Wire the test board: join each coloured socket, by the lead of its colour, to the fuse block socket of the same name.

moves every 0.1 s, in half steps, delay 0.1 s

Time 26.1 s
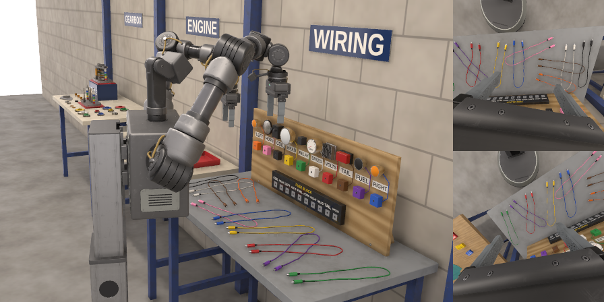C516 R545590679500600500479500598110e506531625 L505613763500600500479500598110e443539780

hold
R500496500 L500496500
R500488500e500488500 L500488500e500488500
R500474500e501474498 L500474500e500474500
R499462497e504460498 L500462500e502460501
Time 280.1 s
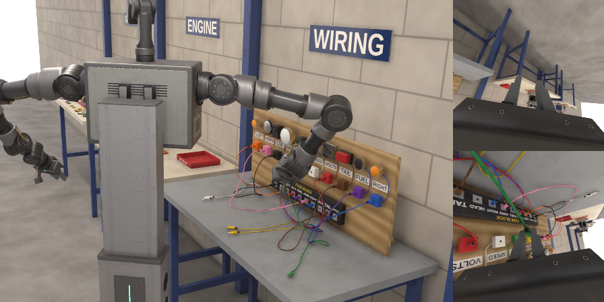C516 R564665739510556582401507508012e593579660 L325682774527570566407500537030e279581706

R509486559495542501500
R506490552493544503500
R501492549492544505500
R499492548492542505500
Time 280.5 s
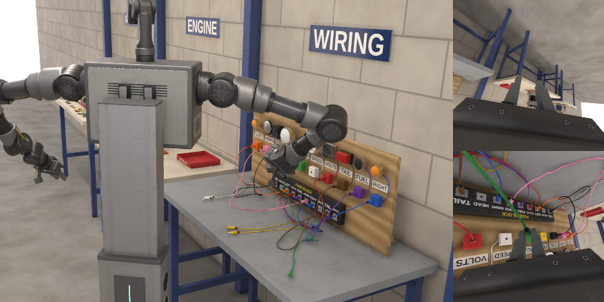C516 R566663751532559574407506535012e591589665 L325682774527571566407500537030e279581706

R498494543492536505500
R497498536494530506500
R495500532494526506500e479548511
R491498530496520507500e467576485
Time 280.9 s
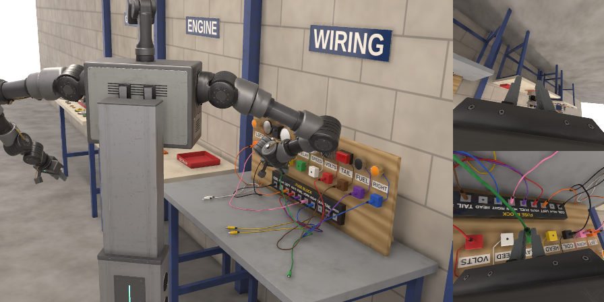C516 R565662759546564562417505556012e588600672 L325682774527571566407500537030e279581706

R500498519495518504500e451596461
R507498511498516503500e442592465
R512498512498516503500
R504500516498514503500
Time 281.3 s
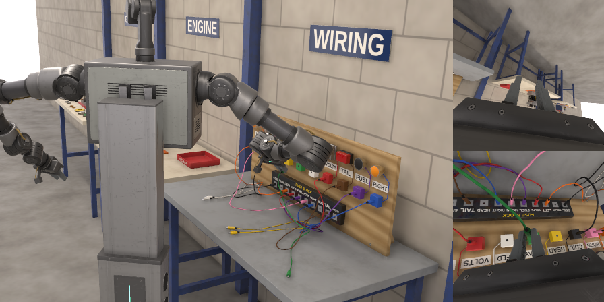C516 R565662763551567554425504566012e579616667 L325682774527570566407500537030e279581706

R504496524498516503500
R505498538496526507500
R508504549495534513500
R513506559495536513500
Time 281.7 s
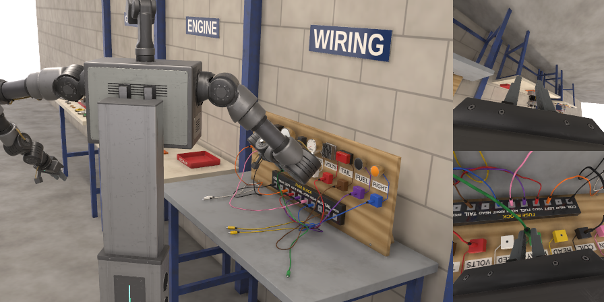C516 R566662768555571545435503576012e570628671 L325682774527570566407500538030e279581706

R519506558496530511500
R528506554498522508500
R532508545499514506500
R528506531
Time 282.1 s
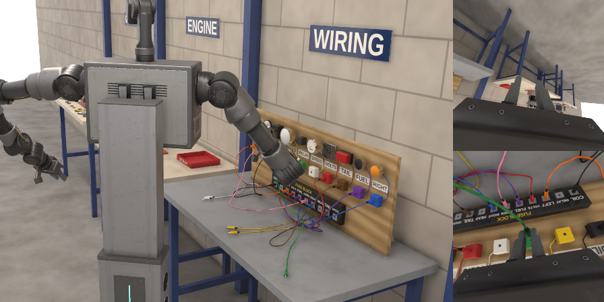C516 R570664779557576532450501587012e559636686 L325682774527571566407500537030e279581706

R519504518
R509502508
R502500504
hold
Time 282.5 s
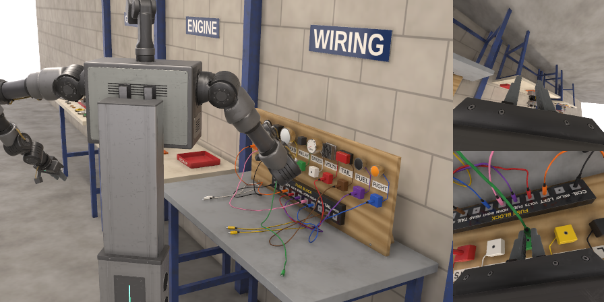C516 R574665783557576531451500587012e556637691 L325682774527570566407500537030e279581706

R500500500
hold
hold
hold
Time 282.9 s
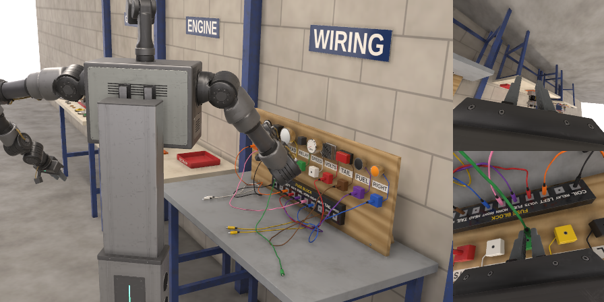C516 R574665783557576531451500587012e556637691 L325682774527570566407500537030e279581706

R507498500499500502500
R514496499499502502500
R522496499
R525496501499502502500
R527496505
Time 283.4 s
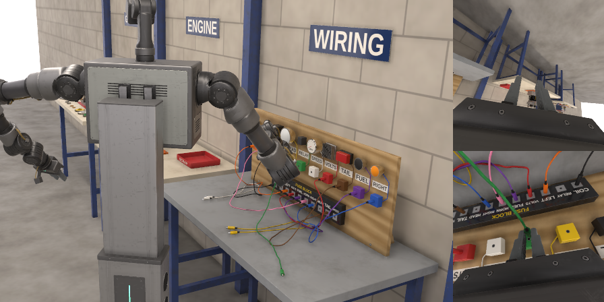C516 R576664783556577530452500588012e555638691 L325682774527570566407500537030e279581706

R524498510
R523498512
R524498514
R528498515
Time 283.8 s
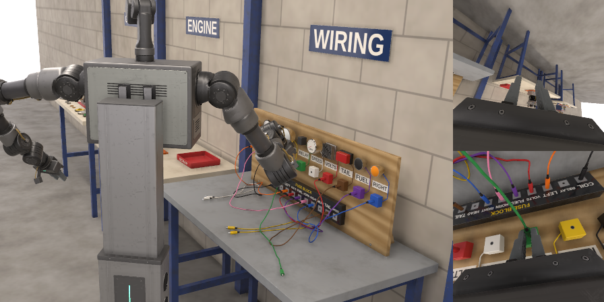C516 R580664783555578529452501588012e553640692 L325682774527570566407500537030e279581706

R528498515
R525498513
hold
hold
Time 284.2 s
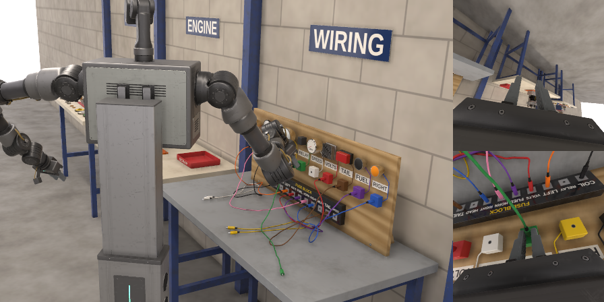C516 R581664784554579529452501588012e551640694 L324682774527570566407500537030e279581705

hold
hold
R509500505
R498500499
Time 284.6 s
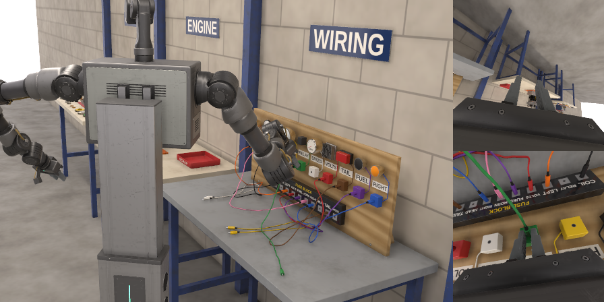C516 R581664784554579529452501588012e552640694 L325682774527570566407500537030e279581705

R497502498
hold
hold
hold
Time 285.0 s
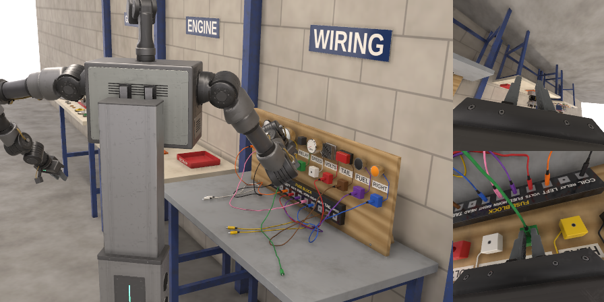C516 R581664784556577530452500588012e554639692 L325682774527571566407500538030e279581706

hold
R497500498499500502518
hold
hold
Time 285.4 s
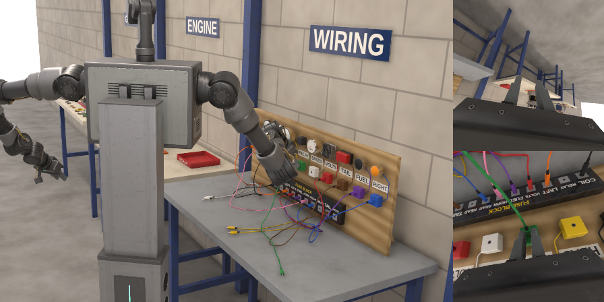C516 R581664784556577530453500588012e554639692 L325682774527571566407500537030e279581706

hold
hold
hold
hold
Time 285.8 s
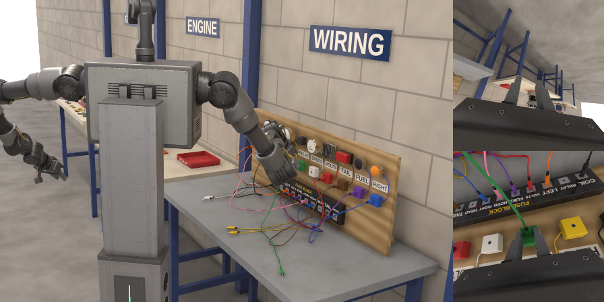C516 R581664784556578530452500588029e553639692 L325682774527571566407500537030e279581706

hold
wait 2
R498498499
R495492497
R485482491
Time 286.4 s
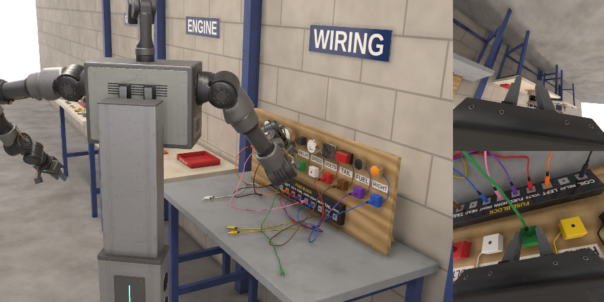C516 R581664784555578530452500588030e553639692 L325682774527570566407500537030e279581706

R473472484
R457462470501496498500
R444458457502492497500
R439460442503486495500
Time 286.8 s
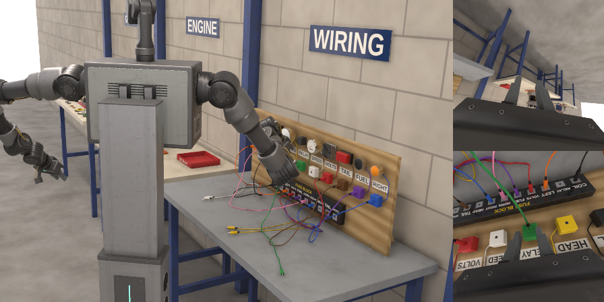C516 R574658780556577531451500587030e555638691 L325682774527571566407500537030e279581706

R438466433504478493500e523494430
R445478428505472491500e526490413
R451488426506466490500e532480400
R460496430508462491500e538468394
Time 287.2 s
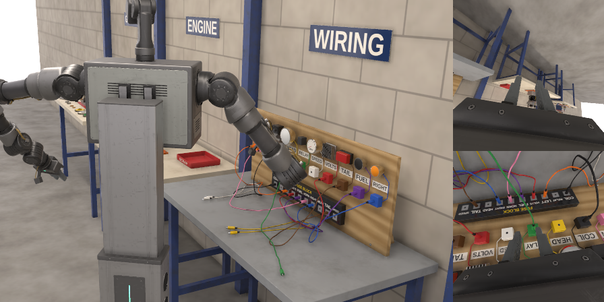C516 R563652767554573542438500579030e560637678 L325682774527570566407500538030e279581706

R464502436507462492500e542458395
R467510443506462494500e542446402
R465516446508460495500e515460397
R465524449507460497500e453506383
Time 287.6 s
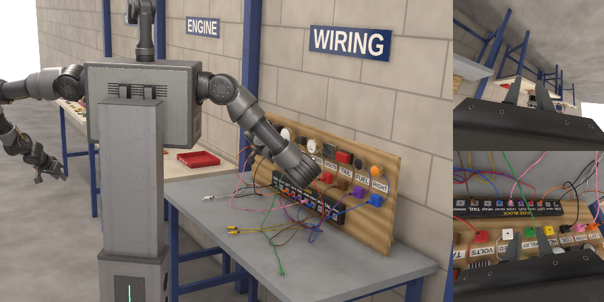C516 R556652755545568558420501560030e568629658 L325682774527570566407500538030e279581706

R466532447503460499500e415536377
R470538449501460498500e426516386
R476540455501460498500e463480406
R483548462500460500500e492462428
